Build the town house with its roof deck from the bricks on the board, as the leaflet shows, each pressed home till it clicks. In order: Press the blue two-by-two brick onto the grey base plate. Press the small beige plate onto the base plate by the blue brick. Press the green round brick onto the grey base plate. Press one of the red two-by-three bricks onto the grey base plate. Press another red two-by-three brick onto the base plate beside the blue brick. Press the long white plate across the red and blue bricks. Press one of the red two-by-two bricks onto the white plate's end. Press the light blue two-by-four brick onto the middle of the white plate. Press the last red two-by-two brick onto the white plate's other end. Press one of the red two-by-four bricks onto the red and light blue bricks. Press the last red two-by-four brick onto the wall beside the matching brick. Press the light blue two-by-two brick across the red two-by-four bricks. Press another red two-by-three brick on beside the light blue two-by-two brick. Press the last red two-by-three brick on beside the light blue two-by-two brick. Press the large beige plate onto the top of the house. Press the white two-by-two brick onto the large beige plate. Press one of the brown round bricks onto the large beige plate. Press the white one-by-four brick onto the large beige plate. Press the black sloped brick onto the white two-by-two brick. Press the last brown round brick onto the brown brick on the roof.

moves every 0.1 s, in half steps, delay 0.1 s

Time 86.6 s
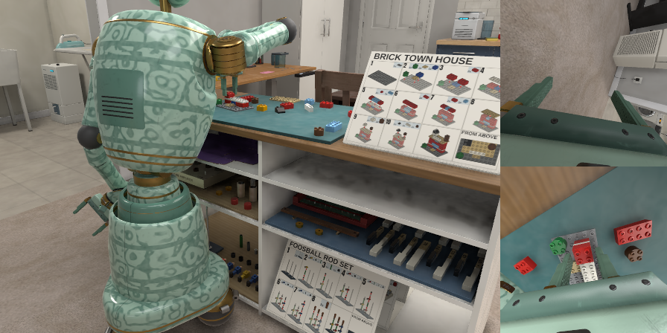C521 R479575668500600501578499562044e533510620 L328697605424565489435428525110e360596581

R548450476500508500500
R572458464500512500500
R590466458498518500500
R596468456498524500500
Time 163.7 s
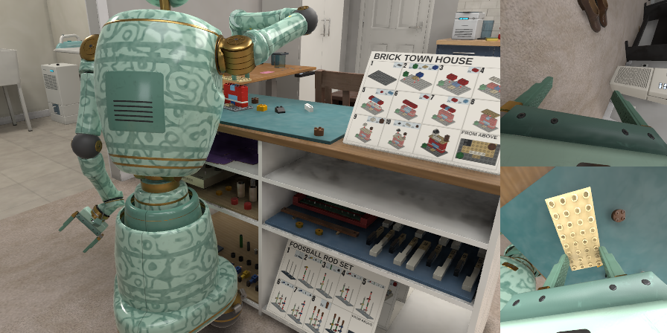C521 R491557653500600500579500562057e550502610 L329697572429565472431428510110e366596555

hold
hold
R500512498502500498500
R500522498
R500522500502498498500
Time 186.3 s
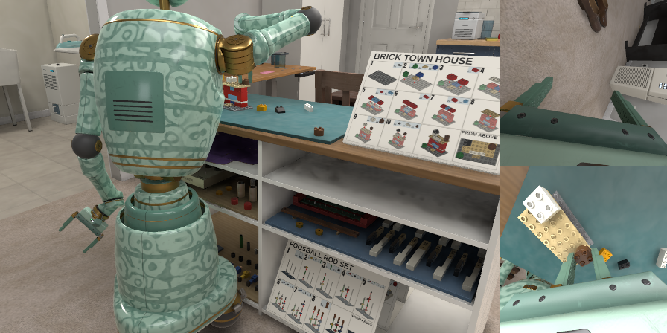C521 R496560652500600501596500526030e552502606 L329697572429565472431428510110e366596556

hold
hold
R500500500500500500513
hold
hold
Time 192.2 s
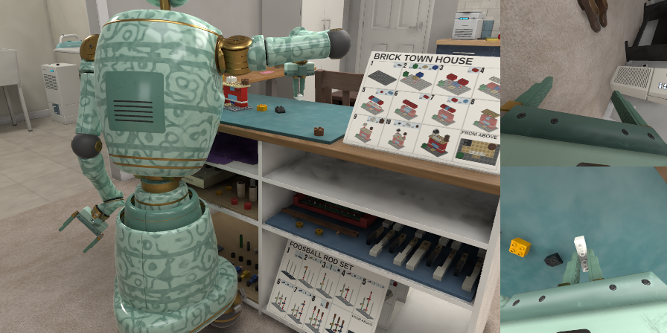C521 R548572641500600500598500521015e570519570 L329697571429565472431428510110e366596555

R406448522500482502500
R406448522500478502500
R406448522500476502500
R408448522500474500500
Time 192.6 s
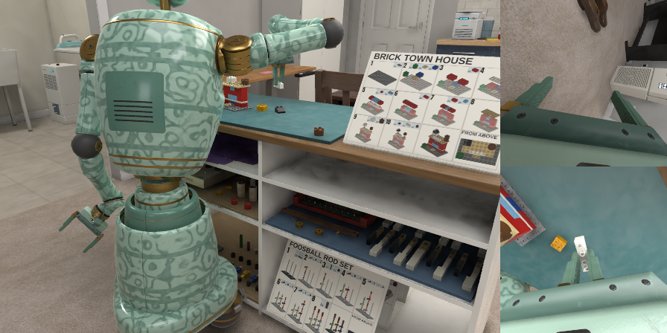C521 R528561645500600500594500535015e567511582 L330697572429565472431428510110e366596555

R406450524500474500500
R402462524500476502500
R398476526500478502500
R398490526500482502500
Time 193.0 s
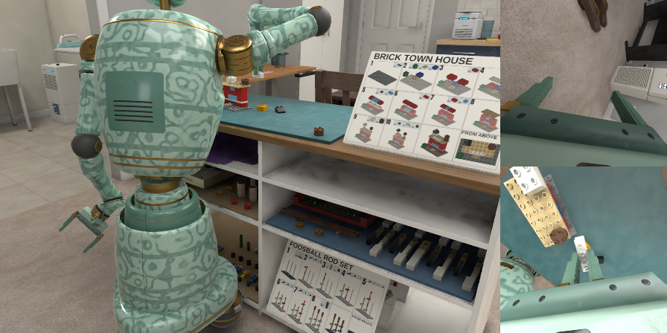C521 R507552650500600500586500551015e559502596 L329697572429565472431428510110e366596555

R396498526500486502500
R406506522502488500500
R422510518502492500500
R448516512502496502500
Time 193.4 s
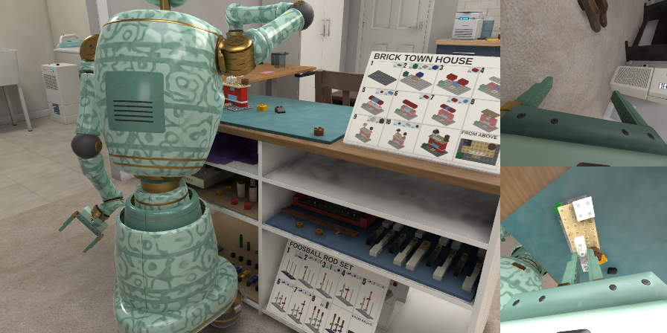C521 R486552654501600500580499560015e546498611 L329697572429565472431428510110e366596555

R472522508
R488516502
hold
R500500500
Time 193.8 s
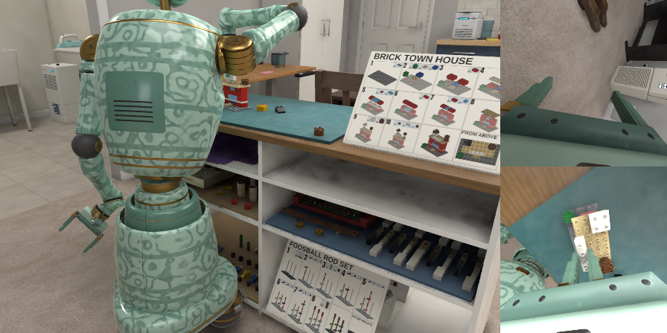C521 R481555656500600500579500561015e542499616 L330697572429565472431428510110e366596555

hold
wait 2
R500498498
hold
R500500498
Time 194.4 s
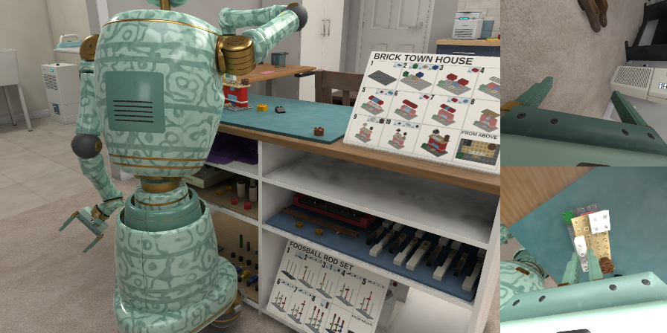C521 R481555656500600500579500561015e542499616 L329697572429565472431428510110e366596555

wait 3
R500510498500498500500
R500520498
R502522498
R500514498
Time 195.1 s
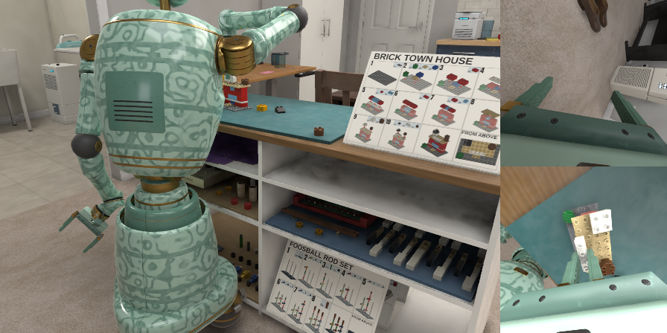C521 R481557655500600500579500561015e542500617 L329697572429565472431428510110e366596555

R498508496
hold
R498502500
R498502504500500500500
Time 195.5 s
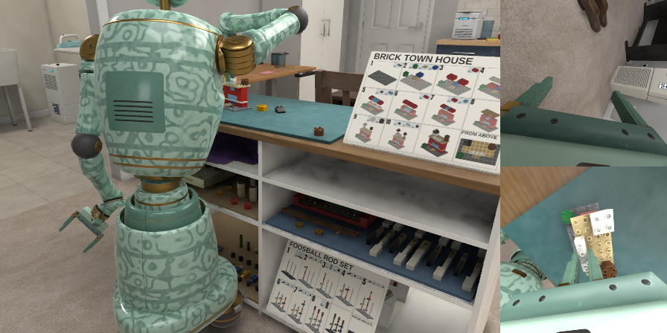C521 R481559655500600501579500561015e542501617 L329697572429565472431428510110e366596555

R502502502
R506504500
R504514498
R500522498
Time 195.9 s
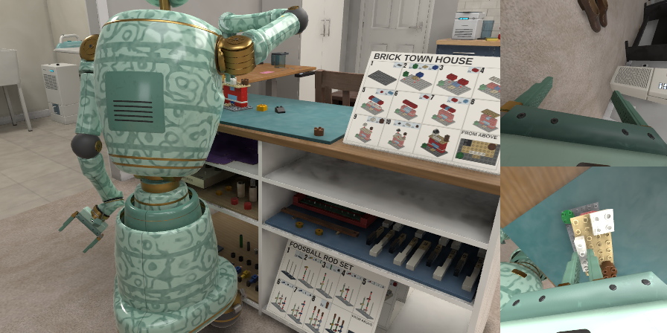C521 R481559655500600500579500561015e543502617 L329697571429565472431428510110e366596555

R500520498
hold
R502510500
R502502500
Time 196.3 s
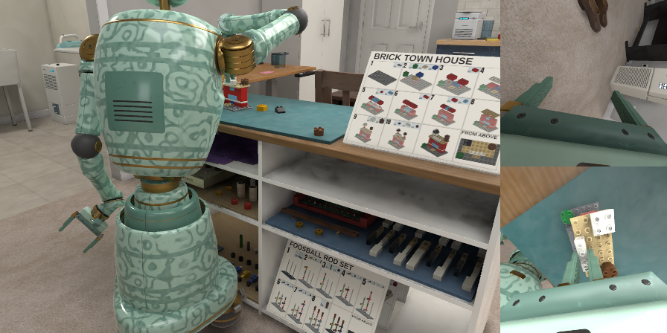C521 R481560655501600501579499561015e542502617 L329697571429565473431428510110e366596555

hold
hold
hold
R502502498500500500513
hold
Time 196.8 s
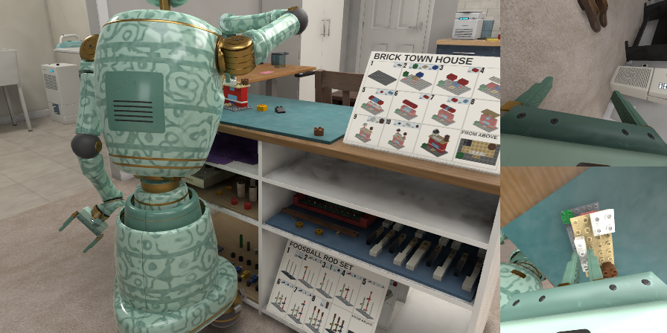C521 R481560655500600501579499561015e542502617 L329697572429565472431428510110e366596555

R500500500
hold
R500490500
R502478498
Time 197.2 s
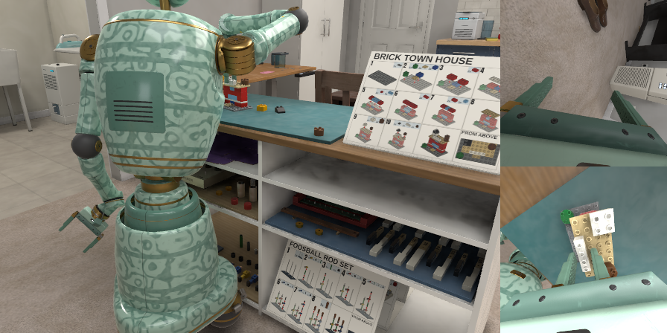C521 R481561655500600500579500561028e543502617 L329697572429565472431428510110e366596555

R510468494
R524466486
R546472474500504500500
R570484462500508500500
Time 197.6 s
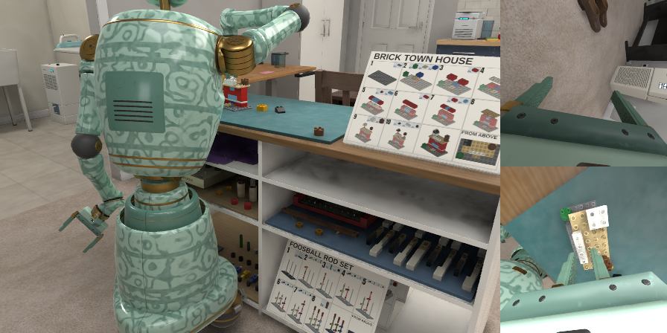C521 R483555654500600501579499561028e544499614 L329697572429565472431428510110e366596555

R586496452498510500500
R592502448498512500500
R592516448498516500516
R586536452498520500500
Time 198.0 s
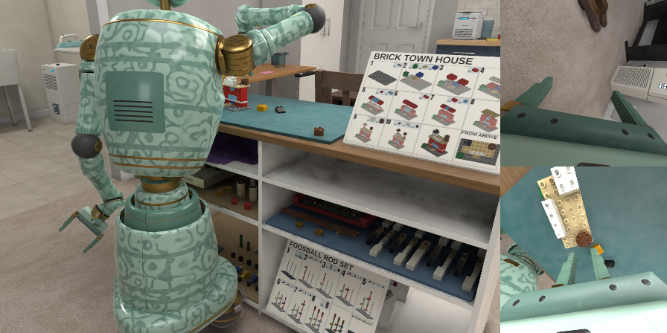C521 R498553647500600501582500557028e557501599 L330697572429565472431428510110e366596555

R580554456498520498500
R576566456498520498500
R574570456498518500500
R570566460500514500500
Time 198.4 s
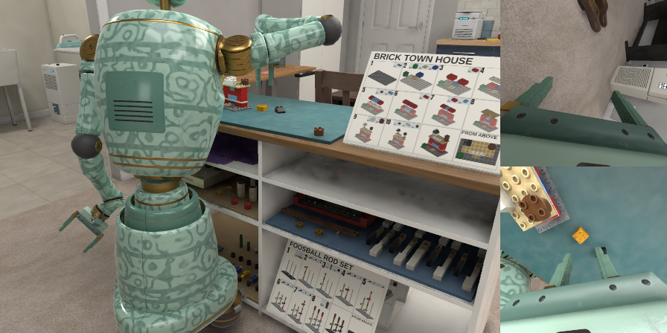C521 R518563637500600500590500543044e566511583 L329697572429565472431428510110e366596555

R558554468500508498500
R540536478500506498500
R520518488
R508506494
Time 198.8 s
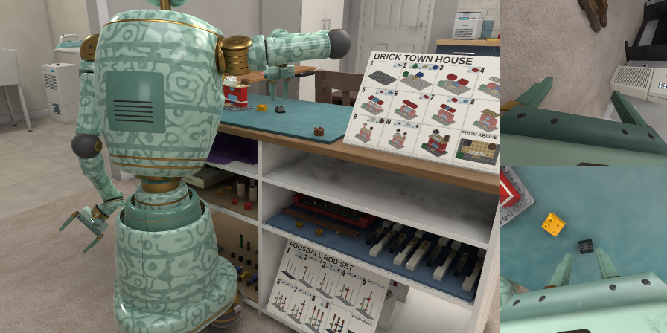C521 R530575630500600500593500536044e570520569 L330697572429565472431428510110e366596555

hold
hold
hold
R500500500
R500502500
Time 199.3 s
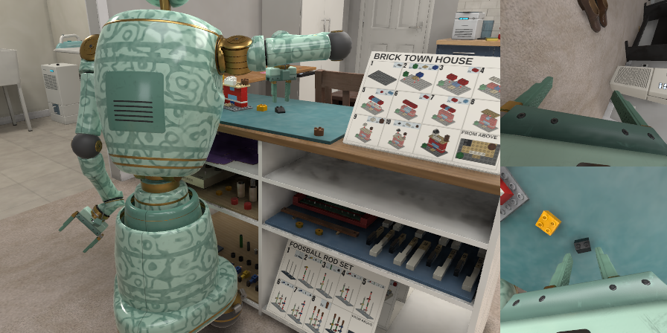C521 R532576629500600500593500536044e570520568 L329697572429565472431428510110e366596555

R500514500
R498528500
R498536498
R500534498
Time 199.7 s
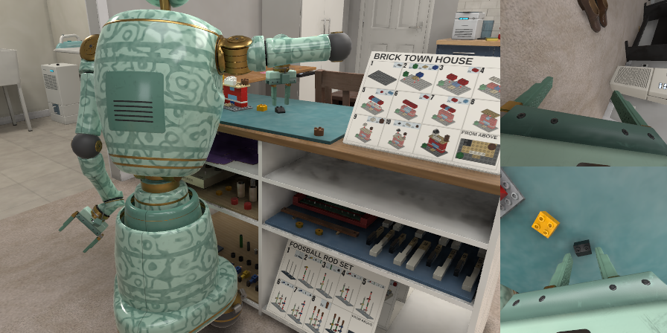C521 R531580630500600500593500536044e570521569 L330697572429565472431428510110e366596555

R500522498
R500510498
hold
hold
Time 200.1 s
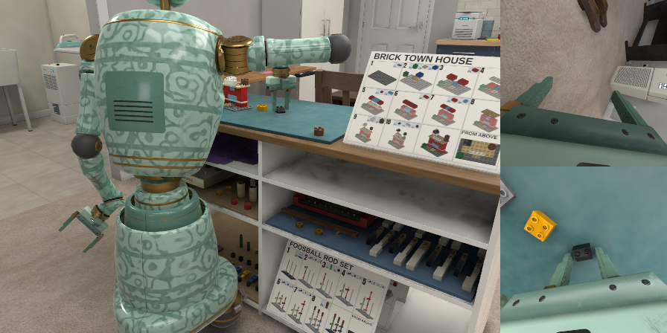C521 R532584629500600500593500536044e570523569 L330697572429565472431428510110e366596555

hold
R500498500500500500460
R500498500500500500460
R498498500500500500460
hold
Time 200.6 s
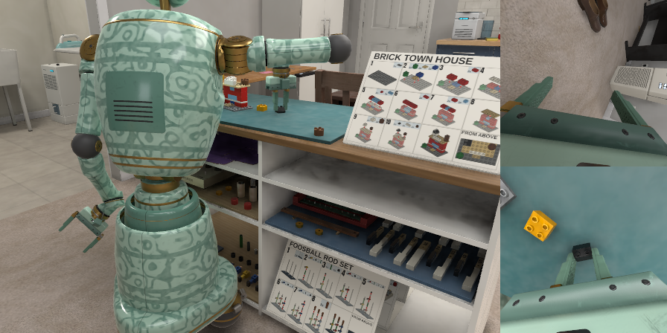C521 R532584629500600500593500536031e570523569 L329697572429565472431428510110e366596555

R498494500
R498482502
R488464512
R472446524500498500500e496468534
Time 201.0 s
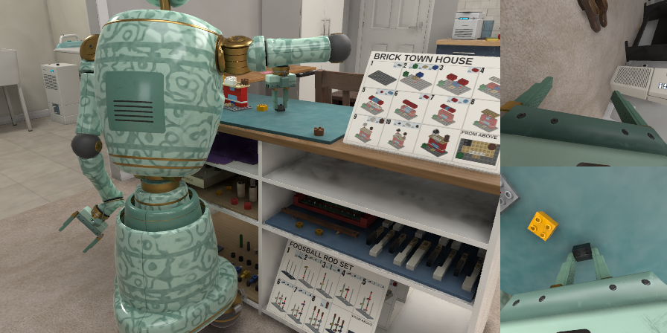C521 R531582630500600500593500536031e570522569 L330697572429565472431428510110e366596555

R460434536500496500500
R450430544498494500500
R444430548498490500500
R442430550500488500500
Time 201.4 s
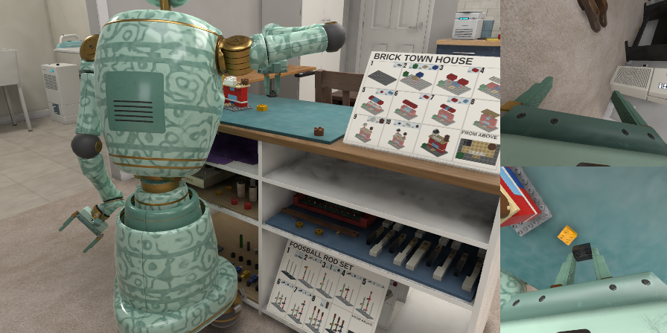C521 R522568638500600499592500539031e568514579 L329697572429564472431428510110e366596555

R440430552502488500500
R440434552502486500500
R438448554500484502500
R434466558500482502500
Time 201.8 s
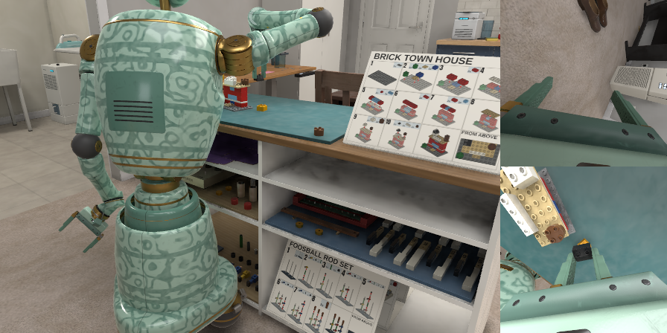C521 R509554648500600500588500548031e560503594 L329697572429565472431428510110e366596555

R428484562502484500500
R424494564502486500500
R424498564502490500500
R428498564502492500500
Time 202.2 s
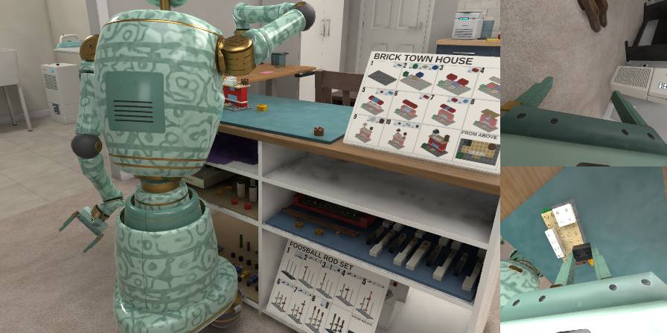C521 R495550659500600499582500557031e548498610 L330697572429565472431428510110e366596555

R442500552502494500500
R460500534502496502500
R480500518502498502500
R492500508
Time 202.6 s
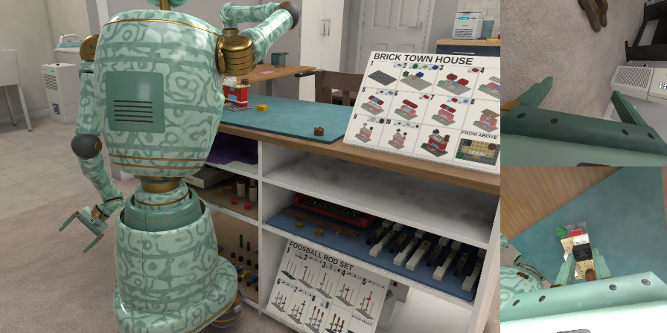C521 R482550670500600499579500561031e535498621 L329697572429565472431428510110e366596555

hold
hold
hold
R502512498502500500500
R500522496504500498500
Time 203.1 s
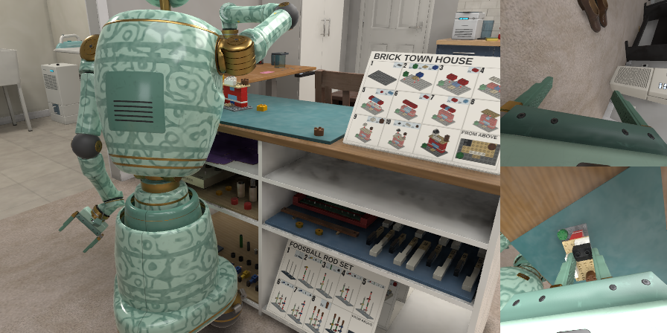C521 R481550671500600500579500561031e534498622 L329697572429565472431428510110e366596555

R500522496
R500514498
R500508496
R498504496
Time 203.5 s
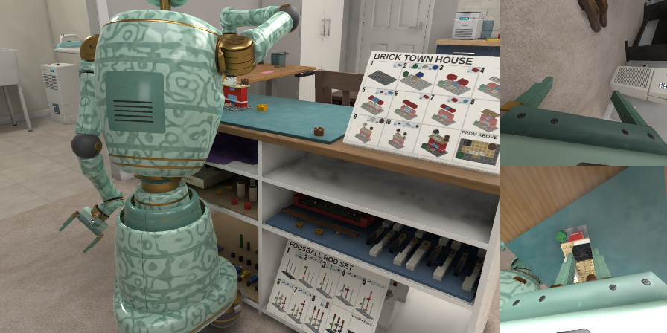C521 R481554671501600501579499561031e536500622 L329697572429565472431428510110e366596555

R498504500
R498504504
R502504504
R506506500
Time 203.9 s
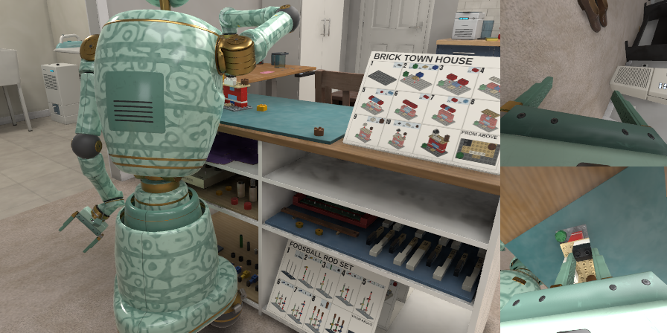C521 R481554671501600501579499561031e535500622 L330697571429565473431428510110e366596555

R504520498
R500532498
R500528500
R500526500
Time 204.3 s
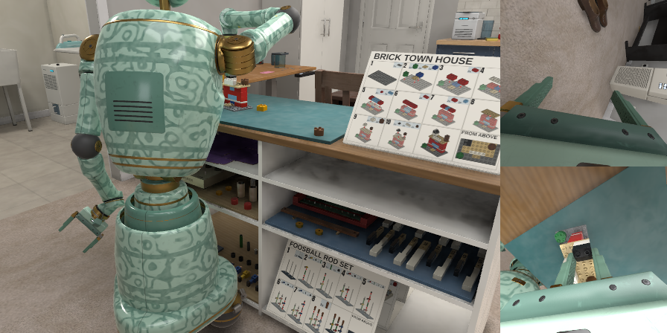C521 R481555671500600502579499561031e536501622 L329697571429565473431428510110e366596555

R500516500
R500506498
R500504498
hold
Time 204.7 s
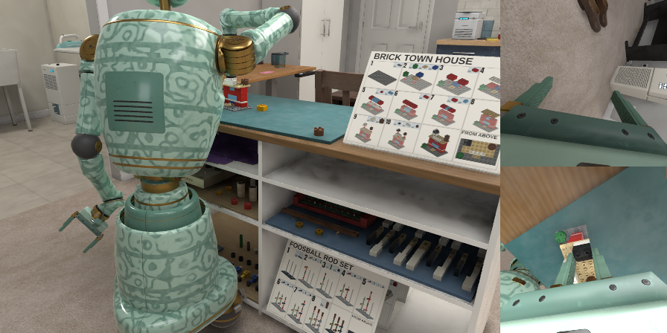C521 R481555671500600502579499561031e536501622 L329697571429565472431428510110e366596555

R500502500
hold
hold
R500502498500500500513
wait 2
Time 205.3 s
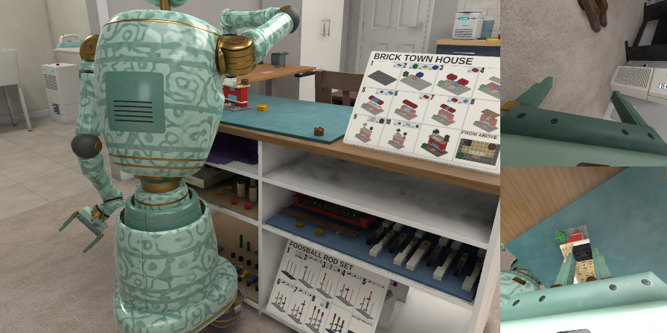C521 R481555671500600502579499561033e536501622 L329697571429565472431428510110e366596555

R500500500
R500498500
R500486500
R504472498
R516464492
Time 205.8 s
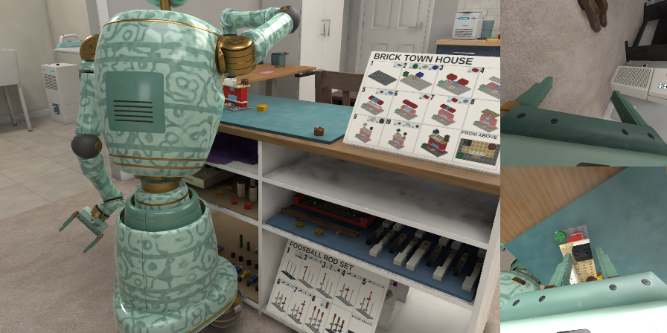C521 R481555671500600502579499561044e536501622 L330697572429565472431428510110e366596555

R534468486
R560480478
R582498470
R594510464498502500500
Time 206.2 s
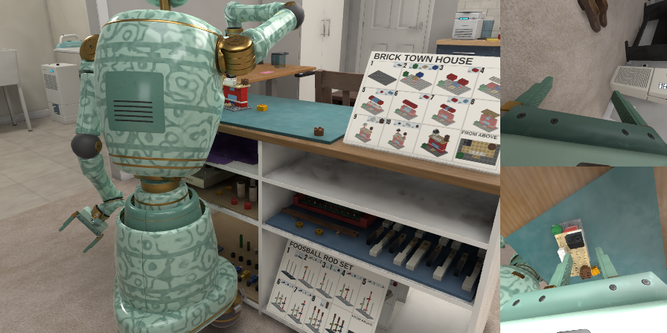C521 R486549669500600502579499561044e541498617 L329697572429565472431428510110e366596555

R600516462
R600522462498504500500
R600526462
R598530462498504500500
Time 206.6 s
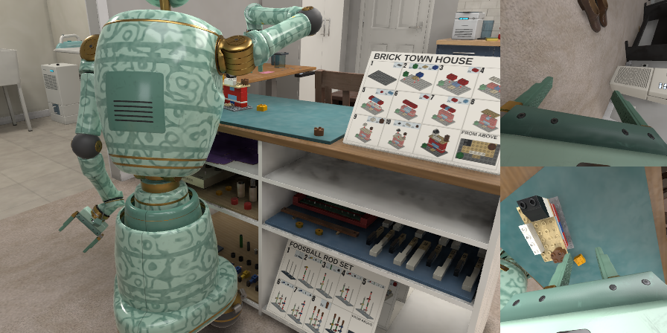C521 R509552661500600502580499560044e554503604 L329697572429565472431428510110e366596555

R596534462498504500500
R596538464498506498500
R594540464
R594544464498504500500
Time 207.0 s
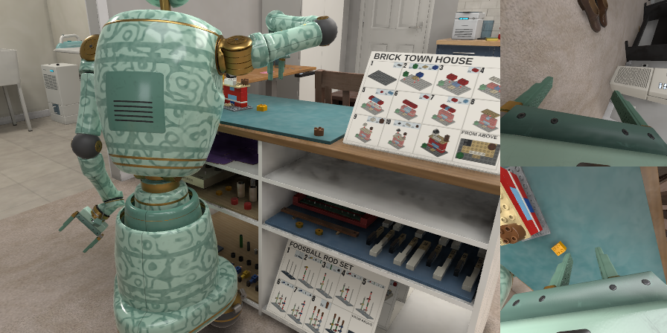C521 R530559654500600501582500557044e564511590 L329697572429565472431428510110e366596555

R592548464
R584548468
R576544470500502498500
R558534478
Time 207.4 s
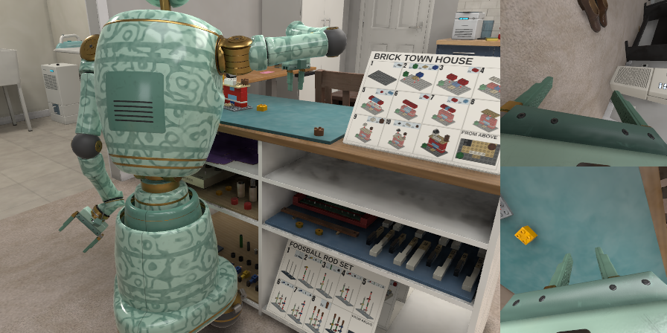C521 R550569647499600500583501556044e569519577 L330697572429565472431428510110e366596555

R536522486
R516510494
hold
hold
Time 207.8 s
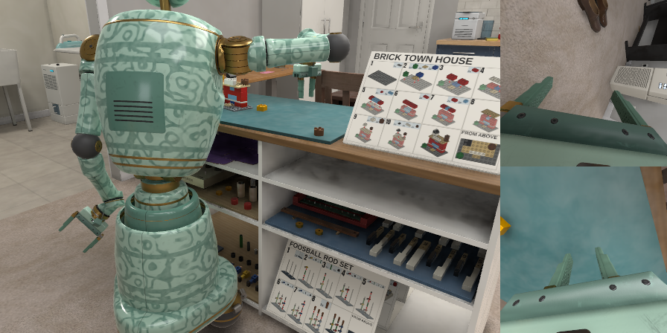C521 R559575644500600500584500555044e570522572 L329697572429565472431428510110e366596555

hold
hold
hold
R498498500
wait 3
B500501498
B498504489
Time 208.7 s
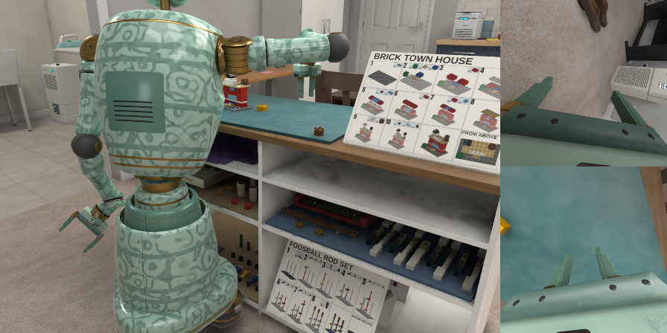C521 R559574644500600500584500555044e570522573 L330697572429565472431428510110e366596555

B495509475
R498498498 B493515461
B492519450
B491523440
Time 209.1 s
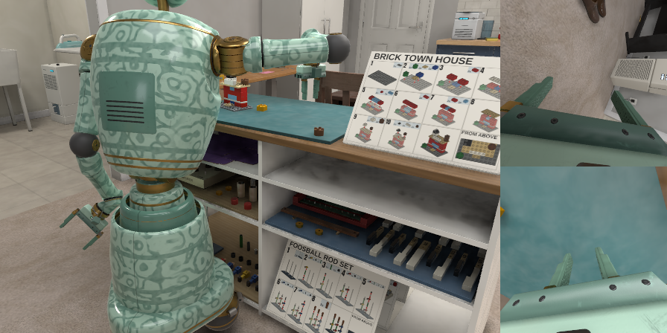C521 R562574632500600500588500547044e568522562 L327697579427565479432428516110e363596558

B489526431
B488528426
B488530423
B488530422
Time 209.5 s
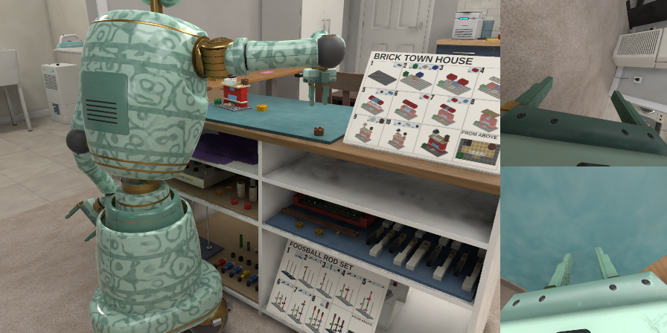C521 R564574605500600500595500531044e557522533 L324697594424565492436428528110e355596569

B488529424
B489527429
B490524436
B491521445
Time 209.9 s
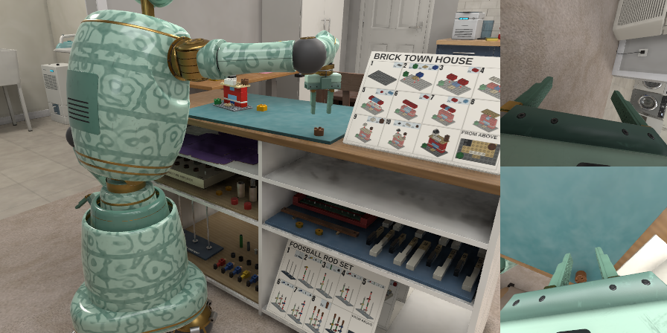C521 R561574568500600500600500507044e538522503 L325697616424565511445428542110e349596583

B493517456
B495512468
B497507482
hold
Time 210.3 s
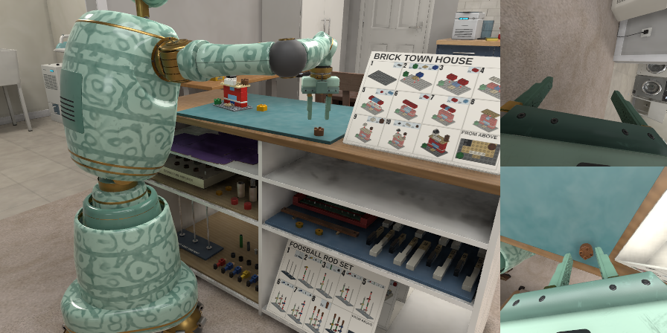C521 R556574551500600500600500495044e524522487 L327697626426565519450428549110e347596591

hold
hold
hold
R502504496
R504512492
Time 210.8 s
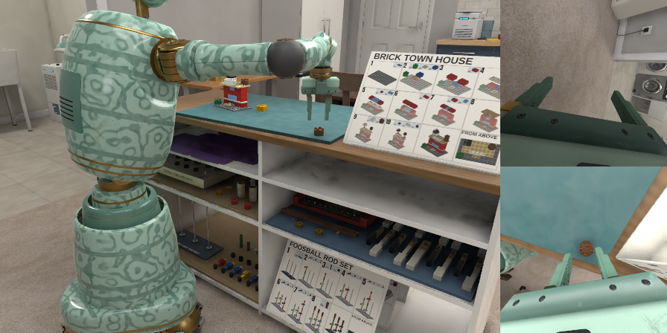C521 R555574551500600500600500495044e522522486 L328697627426565520450428549110e347596592

R504514490500502500500
R504516490
R502532494
R500544498
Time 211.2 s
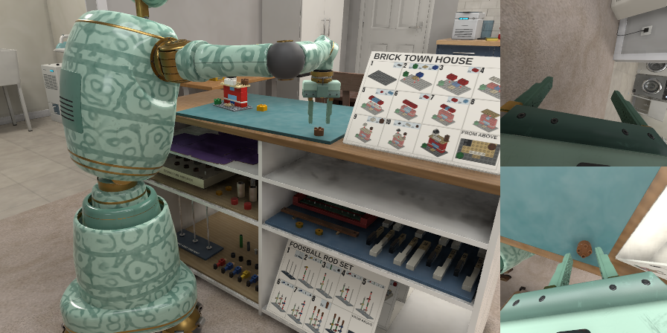C521 R556577549500600500600500494044e522523485 L327697627426565520450428549110e347596592

R500534498
R500514500
hold
hold
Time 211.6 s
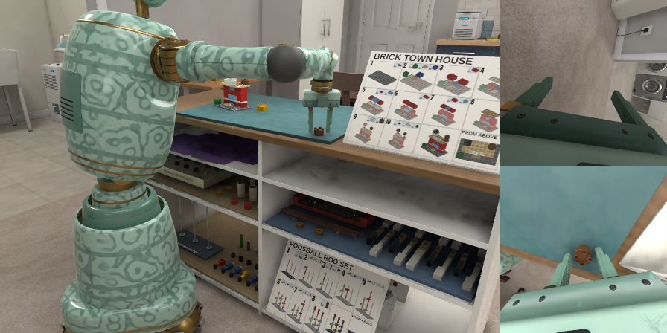C521 R557584549500600500600500494044e522525485 L328697627426565520450428549110e347596592

R498498500500500500460
R498498498500500500460
R500500498500500500470
R500500500
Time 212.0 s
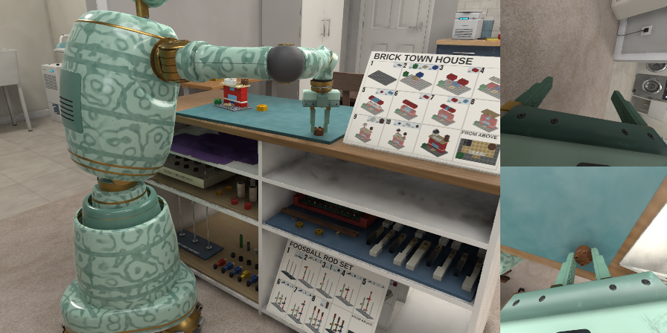C521 R557584549500600500600500494030e522525485 L327697627426565520450428549110e347596592

R500496500
R500484500
R498470502
R494452510
